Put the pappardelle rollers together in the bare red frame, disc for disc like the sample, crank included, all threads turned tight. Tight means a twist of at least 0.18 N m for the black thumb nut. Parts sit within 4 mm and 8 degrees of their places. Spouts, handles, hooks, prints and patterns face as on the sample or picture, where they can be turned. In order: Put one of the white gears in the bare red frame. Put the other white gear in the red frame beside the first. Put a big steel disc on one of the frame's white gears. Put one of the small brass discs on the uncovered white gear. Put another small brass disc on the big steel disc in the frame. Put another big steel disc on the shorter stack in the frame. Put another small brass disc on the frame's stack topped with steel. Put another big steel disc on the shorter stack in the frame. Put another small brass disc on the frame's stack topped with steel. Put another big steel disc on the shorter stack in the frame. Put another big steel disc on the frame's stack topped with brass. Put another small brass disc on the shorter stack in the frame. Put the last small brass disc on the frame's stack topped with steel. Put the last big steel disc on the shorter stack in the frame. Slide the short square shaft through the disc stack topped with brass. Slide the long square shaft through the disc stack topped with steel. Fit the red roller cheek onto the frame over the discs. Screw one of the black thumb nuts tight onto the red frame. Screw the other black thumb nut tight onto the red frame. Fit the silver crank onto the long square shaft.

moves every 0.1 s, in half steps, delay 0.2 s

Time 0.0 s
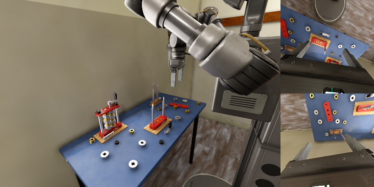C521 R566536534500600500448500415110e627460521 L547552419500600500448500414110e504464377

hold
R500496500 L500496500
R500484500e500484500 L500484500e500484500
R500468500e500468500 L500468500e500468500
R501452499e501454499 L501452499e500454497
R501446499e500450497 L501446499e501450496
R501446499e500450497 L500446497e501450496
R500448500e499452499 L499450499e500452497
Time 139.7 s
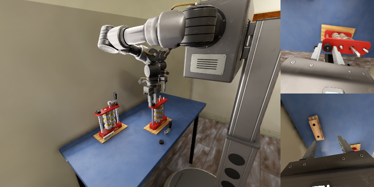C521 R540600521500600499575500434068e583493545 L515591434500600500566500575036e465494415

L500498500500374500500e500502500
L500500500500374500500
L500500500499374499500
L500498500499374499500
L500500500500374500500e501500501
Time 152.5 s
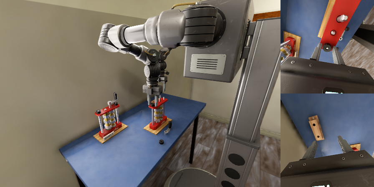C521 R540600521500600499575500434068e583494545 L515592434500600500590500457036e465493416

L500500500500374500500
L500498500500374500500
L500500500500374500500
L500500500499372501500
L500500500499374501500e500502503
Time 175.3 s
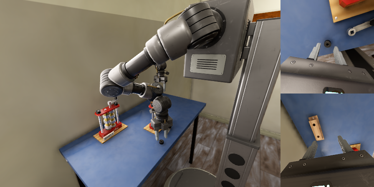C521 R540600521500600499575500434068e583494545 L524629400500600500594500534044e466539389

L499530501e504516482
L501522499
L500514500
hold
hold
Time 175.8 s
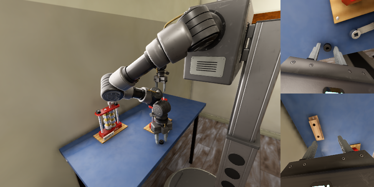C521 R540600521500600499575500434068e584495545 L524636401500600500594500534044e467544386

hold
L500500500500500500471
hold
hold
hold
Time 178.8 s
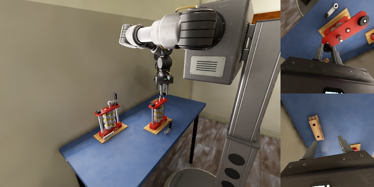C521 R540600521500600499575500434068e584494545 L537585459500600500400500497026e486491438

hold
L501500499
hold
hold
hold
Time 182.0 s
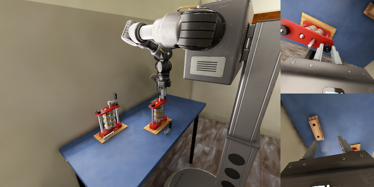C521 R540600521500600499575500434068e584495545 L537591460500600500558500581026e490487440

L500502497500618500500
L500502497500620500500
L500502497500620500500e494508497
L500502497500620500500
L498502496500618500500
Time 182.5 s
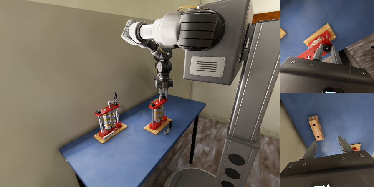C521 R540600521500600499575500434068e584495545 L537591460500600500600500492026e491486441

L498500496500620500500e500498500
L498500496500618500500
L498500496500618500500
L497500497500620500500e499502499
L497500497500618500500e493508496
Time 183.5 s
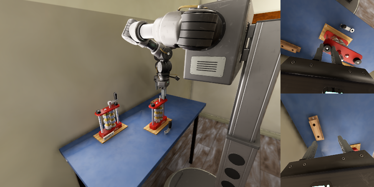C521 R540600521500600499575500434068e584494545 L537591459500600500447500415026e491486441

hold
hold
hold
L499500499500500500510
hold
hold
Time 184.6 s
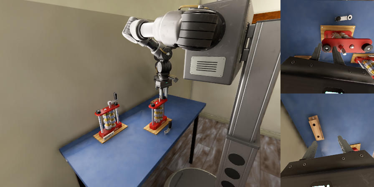C521 R540600521500600499575500434068e584495545 L536591459500600500424500435036e492483441

L501500499500374500500
Re499500499 L501500499500374500500e491518495
L500498500500374500500
L500500500500374500500
L500502500500374500500
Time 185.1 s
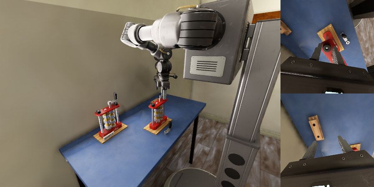C521 R540600521500600499575500434068e584494545 L536591459500600500530500404036e489490439

L500500500500374500500
L500498500500376500500
L501500499500374500500e497520497
L500500500500374500500
L500500500500376500500e501498501
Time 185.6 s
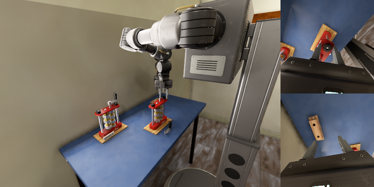C521 R540600521500600499575500434068e584494545 L536591459500600500596500471036e487495438

L500498500500376500500e503490503
L500500500500376500500
L500500500500374500500e499508499
L500500500500374500500e501496501
L500500500500374500500
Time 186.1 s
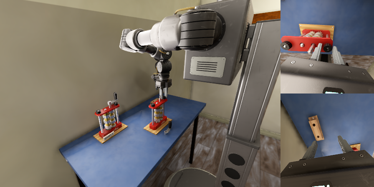C521 R540600521500600499575500434068e584495545 L536591459500600500570500571036e486496438

L501500499499376499500e497510497
L501500499499372499500e501494501
L500500500500372500500e503492503
L500500500500374500500
L501500499500376500500e501498501
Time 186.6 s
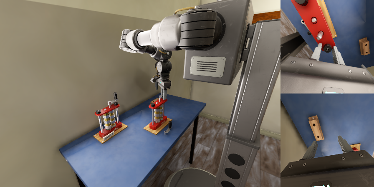C521 R540600521500600499575500434068e584495545 L536591459500600500470500595036e486497437

L500498500499400499500e504482504
L500500500500446500500
hold
hold
hold
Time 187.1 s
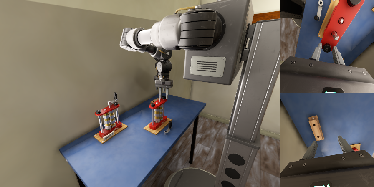C521 R540600521500600499575500434068e584495545 L537591459500600501411500546036e487495438

L500498500499502499480
hold
L500500500500500500500
hold
hold
hold
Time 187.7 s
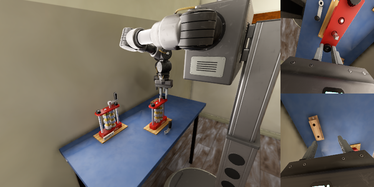C521 R540600521500600499575500434068e584495545 L537591459500600500412500547026e487495438

L500500500500526500500
L500500500500572500500
L500500500501610501500
L500500500501624501500e512476508
L501500499500626500500
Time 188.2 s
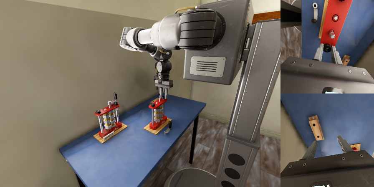C521 R540600521500600499575500434068e584495545 L537591459500600500430500571026e487494438

L501500499501624501500
L501500499501624501500e510478507
L500500497500628500500
L500502497500626500500
L500502497500626500500e500502500
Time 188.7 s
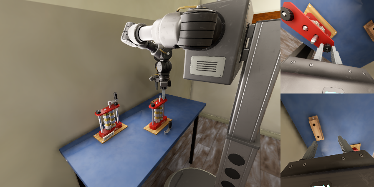C521 R540600521500600499575500434068e584495545 L536591459500600500530500595026e489489440

L500502497500626500500
L500502497501628499500e499506499
L500502497500626500500e496502499
L500502497500626500500
L500502497500626500500e494500497
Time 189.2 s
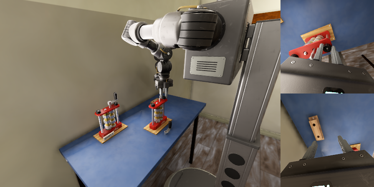C521 R540600521500600499575500434068e584495545 L537591460500600500600500506026e490487440

L498502496500626500500e493508496
L498502496500626500500
L498502496500624500500e500500500
L498502496500626500500e494502497
L497502497500626500500
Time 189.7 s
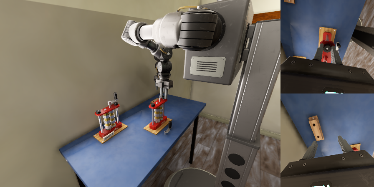C521 R540600521500600499575500434068e584495545 L537591460500600500561500421026e490487440

L497502497500626500500e499504499
L497502497500628500500e499504499
L497502497500626500500
L499502499500626500500
L499502499500600500500
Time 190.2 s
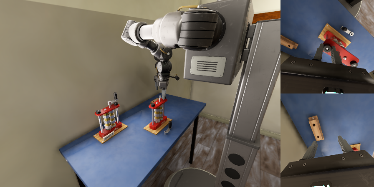C521 R540600521500600499575500434068e584495545 L537591459500600500458500409026e490487440

L499502499500554500500
hold
L499502499500502500500
hold
hold
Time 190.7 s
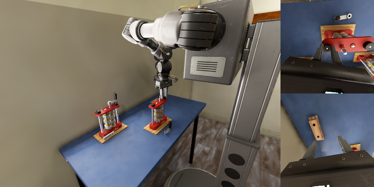C521 R540600521500600499575500434068e584495545 L537591459500600500416500445026e492484441

L499502499500498500510
hold
hold
hold
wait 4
L500498500500492500500
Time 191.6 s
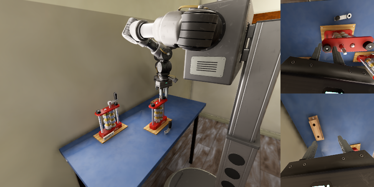C521 R540600521500600499575500434068e584495545 L537591459500600500416500446036e492484441

L500498500500452500500
L500500500500406500500
L500500500500380500500
L500500500500376500500
L500500500500374500500
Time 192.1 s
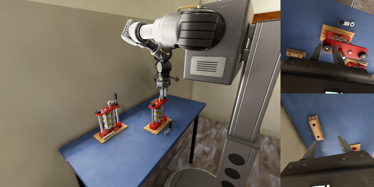C521 R540600521500600499575500434068e584495545 L537591459500600500445500416036e490486440

L500500500500374500500
L500500500500374500500
L500500500500376500500
L500500500500376500500e497520497
L500500500500374500500
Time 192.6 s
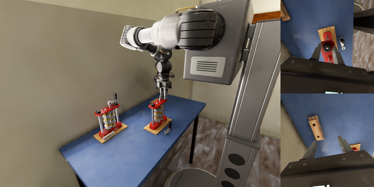C521 R540600521500600499575500434068e584495545 L536591459500600500549500413036e487493439

L501500499500374500500
L499500499500376500500e500502500
L500500500500374500500e504488504
L500500500500374500500
L501500499499374499500
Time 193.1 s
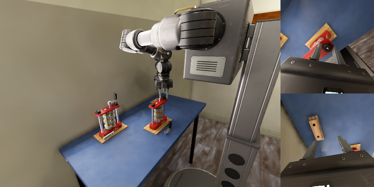C521 R540600521500600499575500434068e584495545 L536591459500600500599500512036e487496438

L500500500499374499500e500500500
L500500500500374500500e503494503
L500498500499374501500
L501500499500376500500e501498501
L500500500500374500500e503492503
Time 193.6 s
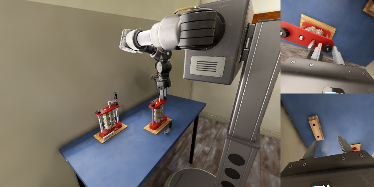C521 R540600521500600499575500434068e584495545 L536591459500600500545500589036e486496438

L500500500500374500500
L500500500500374500500e500500500
L499500499500374500500e501492501
L500498500500382500500
L501500499499422499500
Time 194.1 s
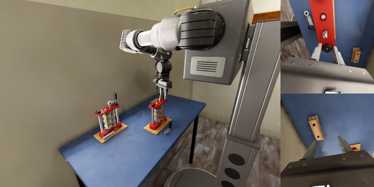C521 R540600521500600499575500434068e584495545 L536591459500600500442500582036e486497438

hold
L499500499500494500500
hold
hold
hold
L500500500500500500480
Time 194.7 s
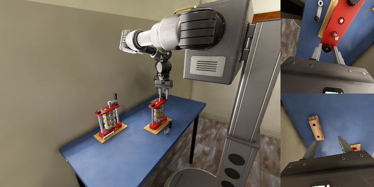C521 R540600521500600499575500434068e584495545 L536591459500600500412500548036e486497437

L500500500
hold
hold
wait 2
L500500500500526500500
L500500500500572500500e504484504
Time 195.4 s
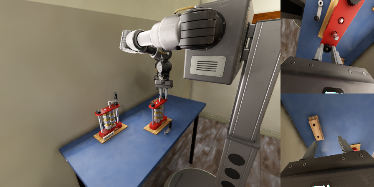C521 R540600521500600499575500434068e584495545 L537591459500600500412500548026e486497437

L500500500500608500500
L500500500500622500500
L501500499500626500500e509474508
L501500499500626500500
L501500499500626500500
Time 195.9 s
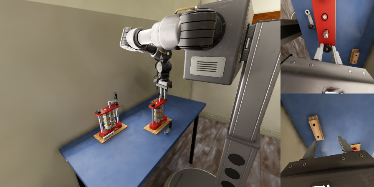C521 R540600521500600499575500434068e584495545 L536591459500600500457500590026e487494438

L501500499500626500500
L501500499500626500500e510476507
L500500497500624500500
L501500496500624500500e501494501
L501500496500624500500
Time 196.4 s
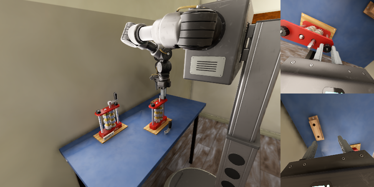C521 R540600521500600499575500434068e584495545 L536591460500600500560500580026e490488440

L501500496500626500500e500502500
L498500496500626500500e493510496
L498500496501626499500
L498500496500626500500
L498500496500626500500e494502497
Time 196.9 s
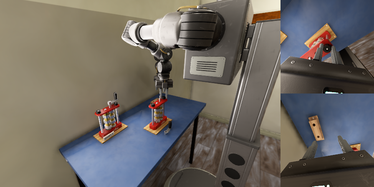C521 R540600521500600499575500434068e584495545 L537592460500600500599500485026e490488440

L498500496500624500500
L498500496500624500500
L497500497500626500500e499502499
L497500497500626500500
L497500497500626500500
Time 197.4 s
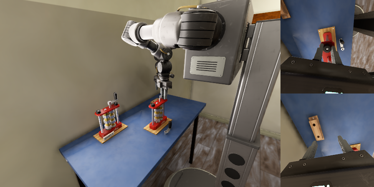C521 R540600521500600499575500434068e584495545 L537592460500600500534500406026e491487441

L497500497500626500500
L497500497500626500500
L499500499500600500500
L499500499500554500500
hold
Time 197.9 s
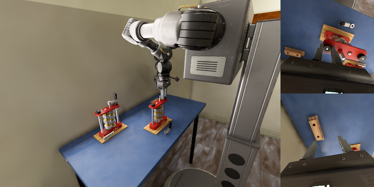C521 R540600521500600499575500434068e584495545 L537592459500600500433500426026e492485441

hold
hold
L499500499500500500510
hold
hold
hold
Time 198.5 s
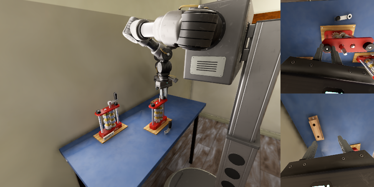C521 R540600521500600499575500434068e584495545 L537592459500600500417500444026e492483441

L500500500
hold
L500500500500474500500
L500500500500428500500
L500500500500390500500
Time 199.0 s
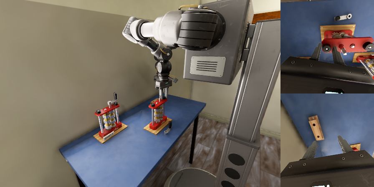C521 R540600521500600499575500434068e584495545 L537592459500600500418500443036e492483441

L500500500500376500500
L500500500500376500500
Re501500501 L501500499500374500500e493518496
L500500500500374500500
L500498500500374500500
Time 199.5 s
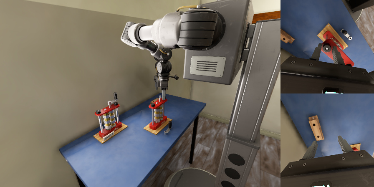C521 R540600521500600499575500434068e584495545 L536592459500600500498500400036e489489440

L500500500500374500500
L500500500500374500500
L500500500500374500500
L500500500500374500500
L501500499500374500500
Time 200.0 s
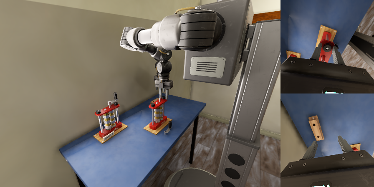C521 R540600521500600499575500434068e584495545 L537592459500600500587500451036e487494438

L500500500500372500500e500500500
L500500500500374500500e504486504
L500500500499374501500
L501500499499374499500e497510497
L500500500500374500500e501494501
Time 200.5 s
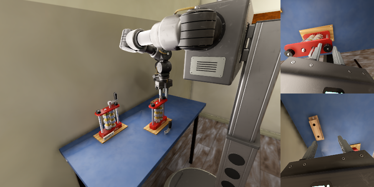C521 R540600521500600499575500434068e584495545 L536592459500600501584500554036e486496438

L499500499500374500500
L500500500500374500500
L501500499500374500500e500502500
L500500500500374500500e504488504
L500498500500374500500
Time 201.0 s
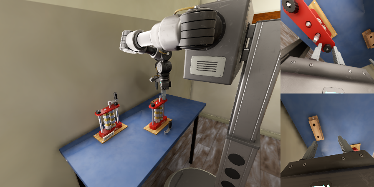C521 R540600521500600499575500434068e584495545 L536592459500600500491500600036e486498437

L501500499499374499500e500500500
L501500499499400499500e503492503
L500500500500446500500
hold
hold
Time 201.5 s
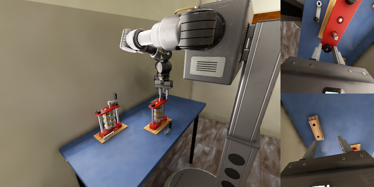C521 R540600521500600499575500434068e584495545 L537592459500600500412500548036e487496438

hold
L499500499500500500480
hold
hold
hold
hold
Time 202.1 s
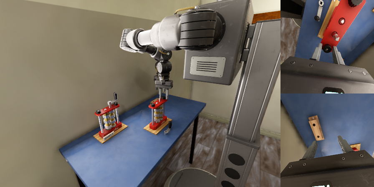C521 R540600521500600499575500434068e584495545 L536592459500600500411500546028e487496438

hold
L501498501500526500500
L501498501500572500500
L501500501500610500500e509476508
L501500501500626500500
L503500500500628500500
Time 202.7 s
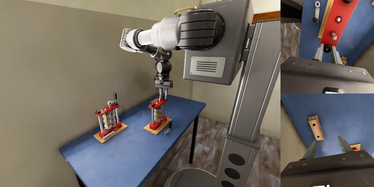C521 R540600521500600499575500434068e584495545 L536592459500600500422500563025e487495438

L501500499500626500500e510476507
L501500499500626500500
L503500497500626500500
L503500497500628500500e501496501
L501500496500626500500
